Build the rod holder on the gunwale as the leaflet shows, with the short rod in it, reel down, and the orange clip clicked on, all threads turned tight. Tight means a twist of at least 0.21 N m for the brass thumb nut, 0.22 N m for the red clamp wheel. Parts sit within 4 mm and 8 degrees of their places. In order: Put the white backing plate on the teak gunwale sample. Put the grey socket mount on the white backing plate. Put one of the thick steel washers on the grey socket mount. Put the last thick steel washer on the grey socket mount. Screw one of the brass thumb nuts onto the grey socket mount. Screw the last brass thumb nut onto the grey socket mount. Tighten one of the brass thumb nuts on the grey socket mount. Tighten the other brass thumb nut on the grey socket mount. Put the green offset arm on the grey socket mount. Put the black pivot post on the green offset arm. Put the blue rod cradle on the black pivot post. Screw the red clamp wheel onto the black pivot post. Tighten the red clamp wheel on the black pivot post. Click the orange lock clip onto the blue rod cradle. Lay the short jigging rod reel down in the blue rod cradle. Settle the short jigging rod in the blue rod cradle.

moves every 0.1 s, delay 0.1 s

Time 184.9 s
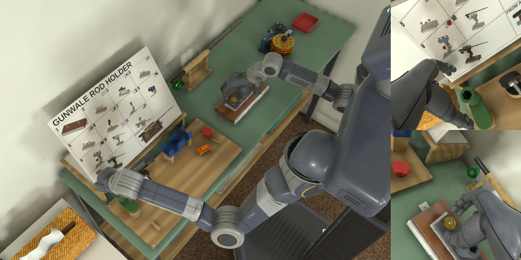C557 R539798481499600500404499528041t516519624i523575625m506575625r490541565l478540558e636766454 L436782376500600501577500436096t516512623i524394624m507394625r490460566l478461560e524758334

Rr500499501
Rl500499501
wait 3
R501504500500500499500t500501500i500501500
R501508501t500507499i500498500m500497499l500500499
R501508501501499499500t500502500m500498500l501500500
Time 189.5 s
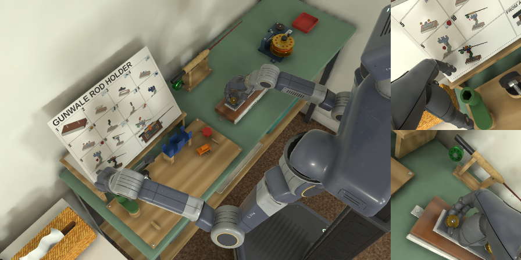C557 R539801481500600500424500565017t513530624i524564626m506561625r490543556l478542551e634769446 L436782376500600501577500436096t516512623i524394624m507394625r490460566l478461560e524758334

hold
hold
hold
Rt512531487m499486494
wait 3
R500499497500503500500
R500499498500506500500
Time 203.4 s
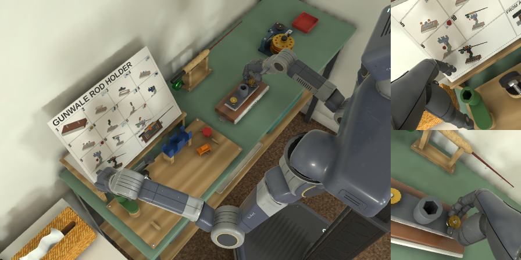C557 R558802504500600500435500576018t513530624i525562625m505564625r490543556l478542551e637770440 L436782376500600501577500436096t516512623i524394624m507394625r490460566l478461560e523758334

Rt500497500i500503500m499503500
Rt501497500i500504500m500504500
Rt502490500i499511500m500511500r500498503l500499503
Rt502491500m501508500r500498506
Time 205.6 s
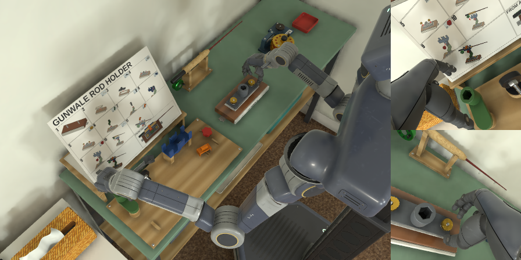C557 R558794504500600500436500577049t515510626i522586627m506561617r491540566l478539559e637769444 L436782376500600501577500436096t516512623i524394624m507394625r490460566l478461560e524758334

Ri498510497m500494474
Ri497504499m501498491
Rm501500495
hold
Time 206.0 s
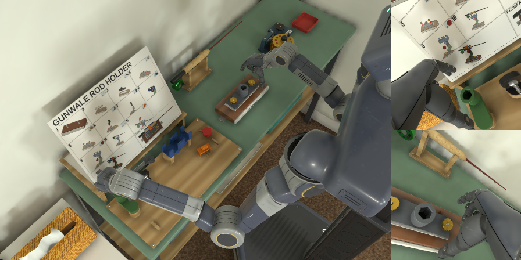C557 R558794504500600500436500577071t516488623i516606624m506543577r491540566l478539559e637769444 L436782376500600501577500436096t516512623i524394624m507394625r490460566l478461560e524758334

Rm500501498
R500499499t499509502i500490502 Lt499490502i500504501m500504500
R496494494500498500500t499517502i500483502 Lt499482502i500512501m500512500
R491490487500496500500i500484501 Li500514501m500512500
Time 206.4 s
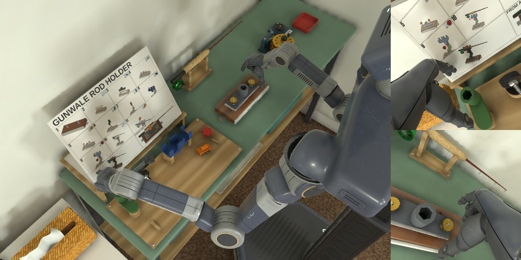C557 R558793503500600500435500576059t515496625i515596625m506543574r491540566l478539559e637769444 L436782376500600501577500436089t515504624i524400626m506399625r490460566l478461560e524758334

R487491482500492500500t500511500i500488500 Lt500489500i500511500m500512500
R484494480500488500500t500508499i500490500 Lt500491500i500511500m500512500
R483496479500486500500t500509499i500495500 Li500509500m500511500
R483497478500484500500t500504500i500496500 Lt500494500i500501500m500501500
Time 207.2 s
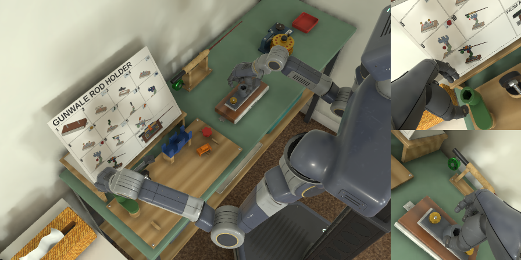C557 R542789485500600500411500545032t515513624i515577626m506543574r491540566l478539559e635768450 L436782376500600501577500436057t515488625i523416626m506417625r490460566l478461560e524758334

R476499470500483500500t500499500i500504500m500500501 Lt500495500i500502500m500502500r500500499l500500499
R475499469499483501500i500503500 Lt500503500i500500499m500499500r500500501l500500501
R476499469499483501500 Li500501500
R477500470500483500500e483490520 Lt500503500m500499500
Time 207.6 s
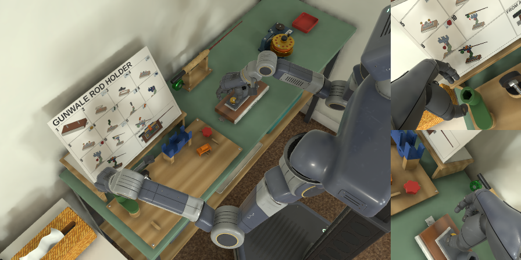C557 R531789471500600500402500520032t515514624i515579625m506544574r491540566l478539559e630765457 L436782376500600501577500436053t515486625i523418625m506418625r490460565l479461559e524758334

R478500472500483500500
R479500475500483501500
R481501477500483501500
R484502479499483501500
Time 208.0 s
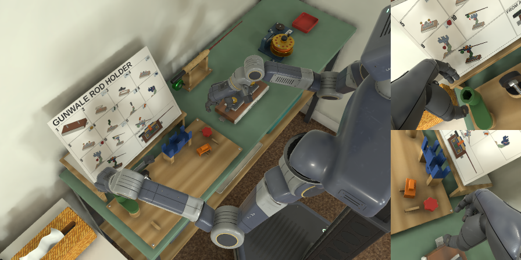C557 R520790459500600500400500493033t515513624i515580625m506544575r491540566l478539559e622761464 L436782376500600501577500436056t515488625i523418626m506417625r490460566l479461560e524758334

R484504479499487501500
R484506479500491500500
R488509483
R493510490
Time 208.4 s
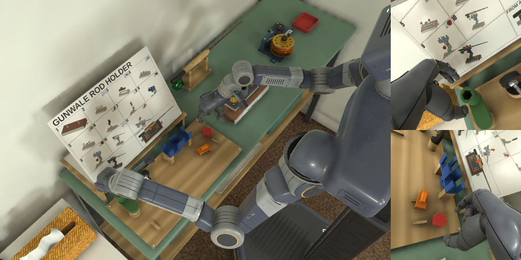C557 R512793449501600500403501475033t515513624i515580625m506544575r491540566l478539559e612757467 L436782376500600501577500436056t515488625i523418626m506417625r490460566l479461560e524758334

R497507495500500501500
hold
hold
hold
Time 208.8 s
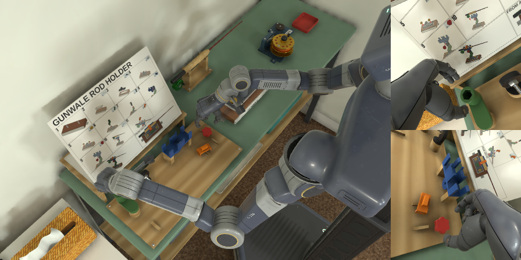C557 R511795448500600500403500475033t515513624i515580625m506544575r491540566l478539559e612757466 L436782376500600501577500436056t515488625i523418626m506417625r490460566l479461560e524758334

hold
hold
hold
L501499499
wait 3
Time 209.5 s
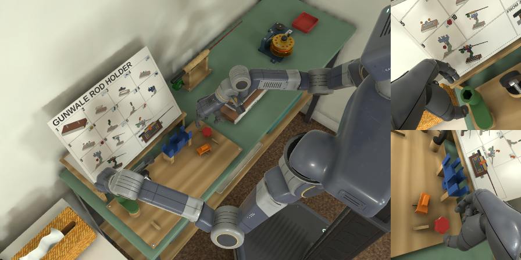C557 R511795448500600500403500475033t515513624i515580625m506544575r491540566l478539559e612757466 L436782376500600501577500436056t515488625i523418626m506417625r490460566l479461560e523758334

R501507499500499500500 L502507501
R501516498 L502516502499501500500
R501521499 L502521501
R501521500 L502521501
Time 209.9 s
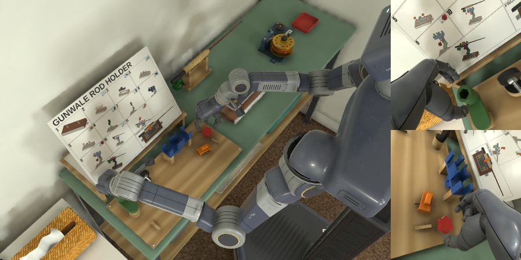C557 R511801447500600500403500474033t515513624i515580625m506544575r491540566l478539559e612758465 L436788376500600500576500436056t515488625i523418626m506417625r490460566l479461560e525759335

R502518499e501500499 L502517501
R502512500e500499501 L502512500
R501505501
L501501500
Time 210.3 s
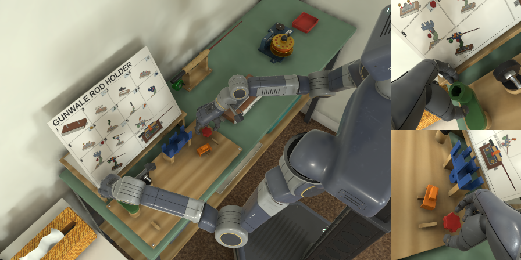C557 R511807447500600500403500474033t515513624i515580625m506544575r491540566l478539559e613759464 L437795376501600500576499436056t515488625i523418626m506417625r490460566l479461560e527760335

hold
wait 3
Rt500509500i500492500 Lt500492500i500508500m500508500
Rt500513500i500488500 Lt500488500i500511500m500512500
Ri500488500 Lt500488500i500512500m500512500
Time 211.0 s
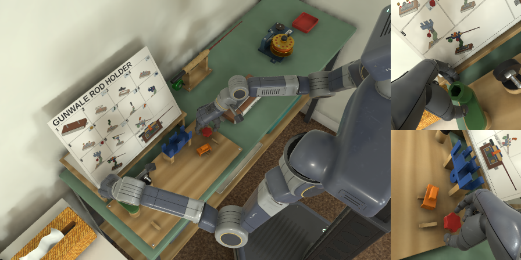C557 R511807447500600500403500474027t515517624i515576625m506544575r491540566l478539559e613759464 L436795376500600500576500436048t515485625i524422626m506421625r490460566l479461560e527760335

Rt500511500i500488500 Lt500489500i500506500m500511500
Rt500504499i500494499m500500499 Lt500501500i500502500m500501500
Rt501515496i502484495m500500497r500500498l501500498 L502499500t501490497i499506498m500504498r500500499l500500499
Rt502525492i504475491r500500497 Lt502480494i499511497m499508496r500500497l501500497
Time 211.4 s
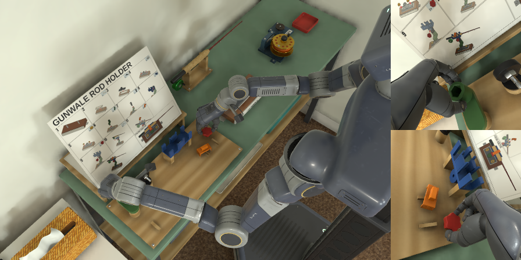C557 R511807447500600500403500474020t515522625i515570626m506544573r491540565l478539559e613759464 L437794376500600500576500436035t515479625i524429626m506429626r490460566l479461559e527760335

Rt502528490i504474490m500500497l501500497 Lt502479494
Rt502530490i504472490m500500497r500500497 Lt502479495i499511498m500510497r500500497
Rt503530490m500500497r500500497l500500498 Lr500500497l501500497
R502494500m500500497l500500498 Lt502478494i499512497
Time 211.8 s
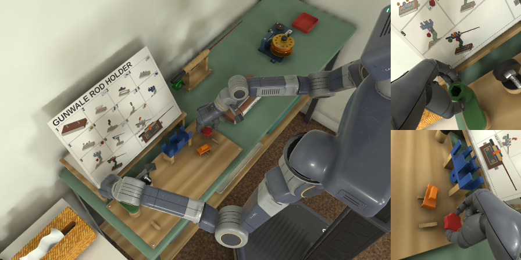C557 R511807447500600500403500474018t515523624i514569625m506544570r491540562l479540556e613759464 L437795376500600500576500436033t515477624i524429625m506430625r490460562l479461557e527760335

R501484500m500500497r499500497l500500498 Lr500500497
R498475502501500502500 Lt502477494i498512497m499510497r500499497l500500498
R495469504503501506500m500500497r500501497l500501498 Lt502476493i498512497l500500498
R492467507505502510500 Lm499511496r500499498l500499498
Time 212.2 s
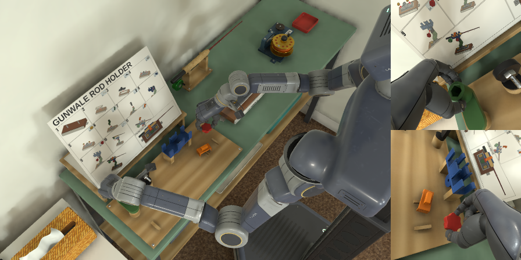C557 R510799448498600502403498474018t515523624i514569625m506544567r490540559l479540554e612758465 L437795376500600500576500436033t515477624i524430625m506430625r490460559l479461553e527760335

R489468509507502513500m500500497r500501498l500501498 Lt503475493i498513497r500499498
R486470510508502515500 Lm500511496l500499499
R485470511509503516500 Lt503474492r499499499l500499499
R485469511509503516500t502529490m500501499r500501499l500501499 L501493500i499514496m500512496r499499499
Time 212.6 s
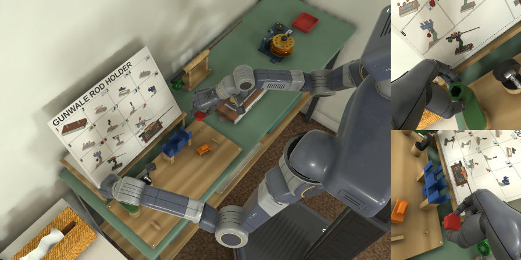C557 R503785452478597513405481476018t515523624i514569625m506544563r490541557l478541552e614758465 L437795376500600500576500436032t515477624i524429625m506430625r490459557l479460552e527760335

R486469511509502516500 L501484500t503473492l500499499
R486470512509502516500 L501476500i498515496r500499499
R486470514509503516500t502529491r499502500 L502472500t503472491
R486471515510502516500 L505468504
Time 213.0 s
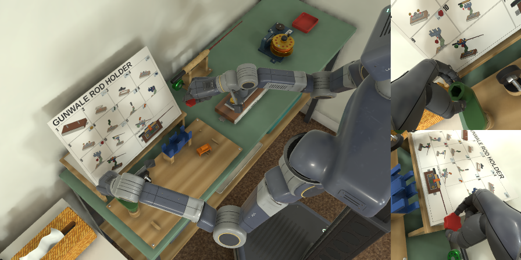C557 R495771458456586527411462476019t515523624i514569625m506545563r490542556l478542551e615759464 L436787376500600500576500436032t515477624i524430625m506430625r490458556l478459551e525759335

R486472516511502516500 L509462510
R486474518511501515500 L517462520
R487475519510500515500 L526469530500500501500
R488476520510500515500 L531479537e502502508
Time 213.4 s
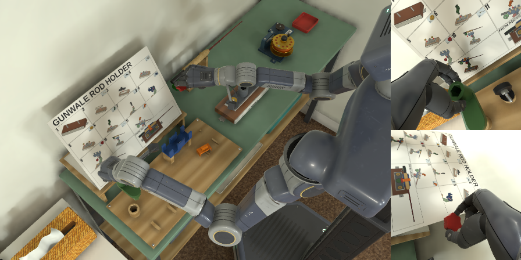C557 R487757467437565542423444469019t515523624i514569625m506545563r490543556l478542551e614760463 L443771384499600500577501436032t515477624i524430625m506430625r490457556l478459551e523758337

R491479520511499515500 L534488540e504504509
R493481521512499515500 L535494541e505505512
R496484521512499515500 L536497542501500500500
R500487519512499514500 L536499542
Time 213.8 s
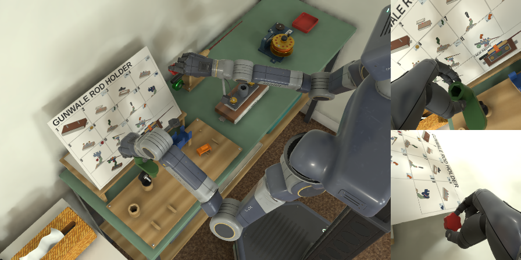C557 R482748476425544549435436459019t515523624i514569625m506545563r490543556l478542551e613760463 L456767400499600500577501436032t515477624i524430625m506430625r490457556l478459551e524759340

R505491519512501513500 L535499542
R510494516512503513500 L535499542
R516498514513504513500 L535499541
R524502512513506511500 L536499541
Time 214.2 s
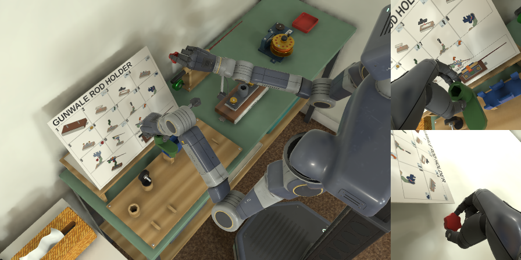C557 R485744484420519557447433448019t515523624i514569625m506545563r490543556l478542551e615763457 L472767419499600501577501436032t515477624i524430625m506430625r490457556l478459551e527761347

R531504511513508509500 L535499541501501500500e496496518
R538506511514508508500 L535499541e495495519
R546509512515507506500 L535499541e495493523
R551511513515506503500 L535499542e496492526
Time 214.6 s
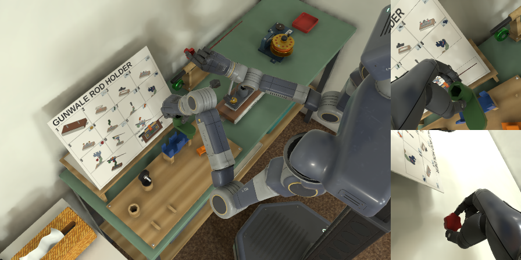C557 R499746490426495567450438440019t515523624i514569625m506545563r490543556l478542551e622768446 L487767438499600501576502435032t515477624i524430625m506430625r490457556l478459551e526760356

R552511514515504500500 L535499542501500501500e497491529
R551510515515502497500 L535499541e498490530
R550510516514501494500 L535500540e499488532
R550510516513499492500 L535500541t502472491
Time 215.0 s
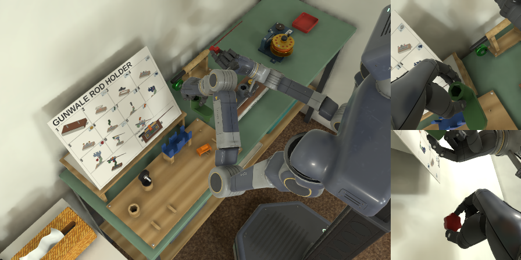C557 R525751497429480567445457429019t515523624i514569625m506545563r490543556l478542551e634771432 L504768459498600502576503435032t515477624i524430625m506430625r490457556l478459551e524754372

R550510517513498490500 L534499541
R550510518512497488500 L534499540
R550509517511497486500 L535499540
R550508515510498485500 L535499541501500501500
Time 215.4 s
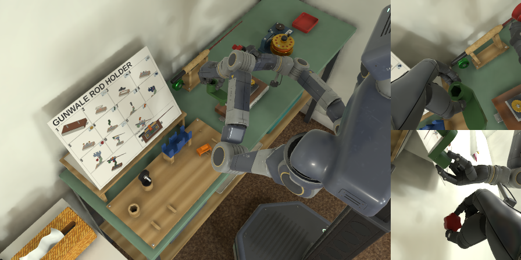C557 R547756504423480561442481420019t515523624i514569625m506545563r490543556l478542551e635771426 L519768478498600501576502435032t515477624i524430625m506430625r490457556l478459551e528747388

R550509512509499484500 L534500541
R550508508509501484500 L533503538e519477533
R551508505508502485500 L532507536501500500500e521477530
R547508501507503486500 L525510528
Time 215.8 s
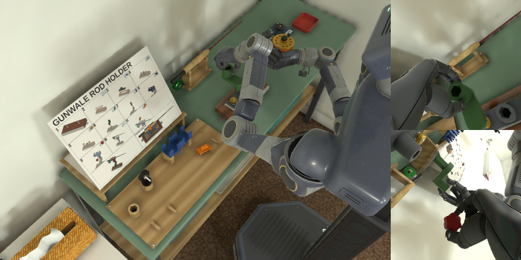C557 R569761508420491559440506420019t515523624i514569625m506545563r490543556l478542551e633771425 L534770496497600502576504435032t515477624i524430625m506430625r490457556l478459551e537737403

R541506498507504486500 L515513517
R532504497506505488500t501530490i505472490 L506511507
R523503498504504491500
R514501498503503494500
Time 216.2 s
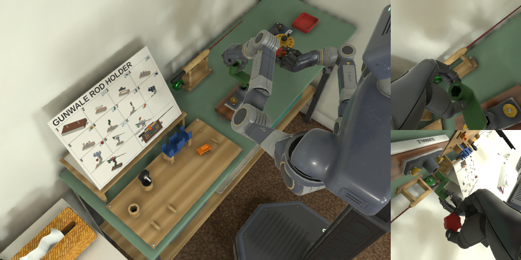C557 R584765508423499563438524425019t514523624i515569625m506545563r490543556l478542551e632771422 L539774502497600502576504435032t515477624i524430625m506430625r490457556l478459551e542735407

R507500499
hold
hold
Rt504529491
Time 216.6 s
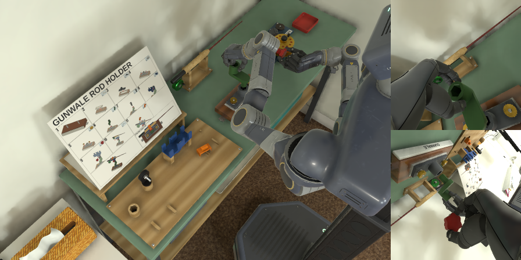C557 R586765508423500564438526426019t513523624i515569625m506545563r490543556l478542551e631771422 L538774502497600502576504435032t515477624i524430625m506430625r490457556l478459551e542735406

hold
R499499498
R498498497 L499499498
L499499497
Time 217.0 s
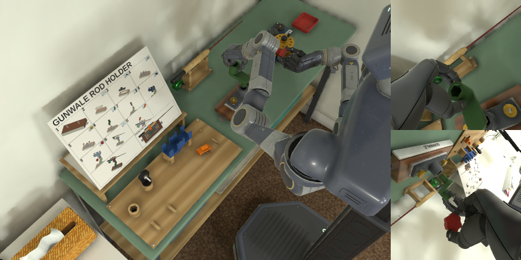C557 R586765508423500564438526426019t513523624i515569625m506545563r490543556l478542551e631771422 L538774502497600502576504435032t515477624i524430625m506430625r490457556l478459551e542735406

hold
hold
Rt505529490
L500499499
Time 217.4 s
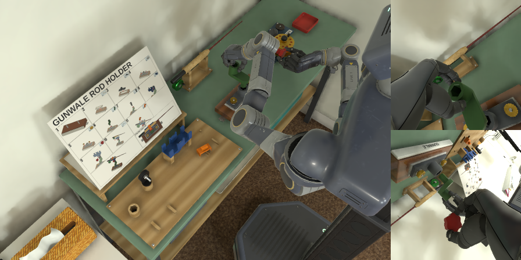C557 R585765507423500564438526426019t513523624i515569625m506545563r490543556l478542551e631771421 L538774501497600502576504435032t515477624i524430625m506430625r490457556l478459551e541736406

L500501499501500498500
L500502499501501497500
L499504499
L499504499500501499500
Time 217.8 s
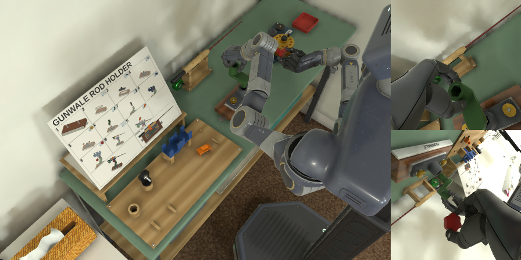C557 R585765507423500564438526426019t515523624i515569625m506545563r490543556l478542551e631771421 L538775502499600503576503435032t515477624i524430625m506430625r490457556l478459551e541736406

L500504498
L500504498
L500505498
L500505498
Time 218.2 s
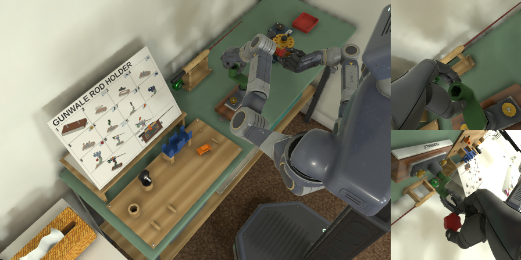C557 R585765507423500564438526426019t515523624i515569625m506545563r490543556l478542551e631771421 L538778502500600503575502434032t515477624i524430625m506430625r490457556l478459551e541737405

L500505499
L500505499
L500504499
L500504498
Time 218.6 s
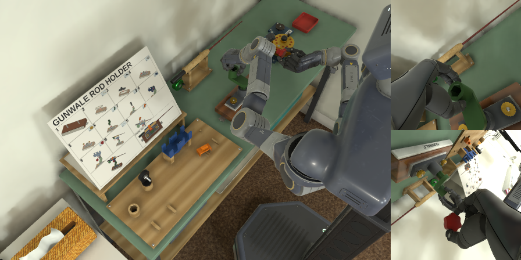C557 R585765507423500564438526426019t515523624i515569625m506545563r490543556l478542551e631771421 L538780502500600503575502434032t515477624i524430625m506430625r490457556l478459551e542738405

L500504498
L500504499
L501504499
L500504498
